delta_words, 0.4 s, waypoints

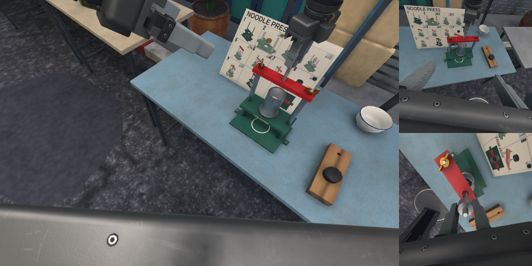R 264 333 440, 0 100 0, 86 0 51, 27. L -20 158 285, 69 64 34, 45 -2 -89, 110. Base. Camera 670, 0 85 52, 100 0 0

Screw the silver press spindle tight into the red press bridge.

R down 2 cw 58 close 27 L right 0 B500500499
